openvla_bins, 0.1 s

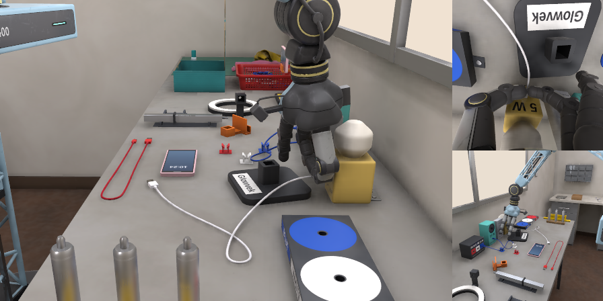R 159 41 787, 14 89 43, -16 -41 90, 0, tips 0 -13 158, 30 101 173, 0 9 160, -30 101 173. Camera 351, 1 -94 -34

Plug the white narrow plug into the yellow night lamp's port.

128 128 128 128 128 128 0 128 128 128 128 128 128 128 128 128 128 128 128
